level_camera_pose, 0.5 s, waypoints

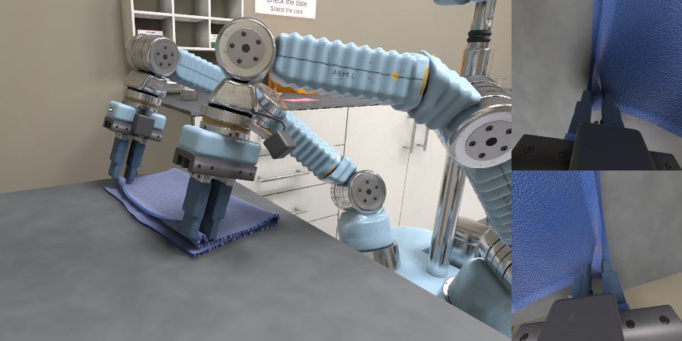R -246 202 654, -26 95 -18, -74 -32 -60, 19. L -68 204 428, -25 96 -16, 75 29 60, 18. Camera 954, 1 28 96, 100 -2 0
R438550414474595482426468440019 L483551357475596484575529560018

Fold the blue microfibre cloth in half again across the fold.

R437545411465591477429458444036 L482545354468593482571536560036
